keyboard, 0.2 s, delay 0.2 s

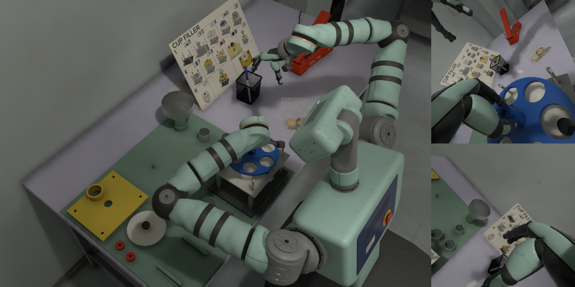R 152 898 1005, 0 100 0, -78 0 62, 81, tips 13 -10 103, 18 89 104, 3 90 105. L 104 1026 825, -2 100 1, 0 1 -100, 10, tips 13 -24 104, 13 -55 105, 5 -38 53. Base. Camera 1993, -1 78 63, 100 1 0

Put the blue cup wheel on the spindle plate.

L> d1 f5 x10
